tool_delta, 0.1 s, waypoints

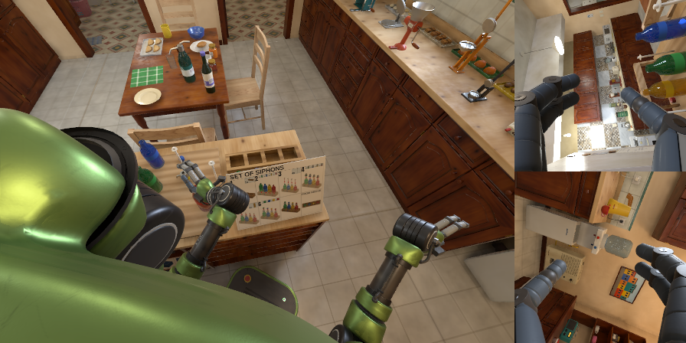R 606 634 167, 94 24 25, 12 -90 41, 80, tips 0 -49 146, 12 48 147, -12 48 147. L -257 590 366, -77 -3 64, -20 96 -20, 47, tips 0 33 145, 12 -31 146, -12 -32 146. Base. Camera 934, 0 85 53, 100 0 0

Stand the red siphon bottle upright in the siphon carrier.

R500500500500501501501t500501500i500501500m500501500 L498502502491493487499t500500500i500500500m500500500 B500500499
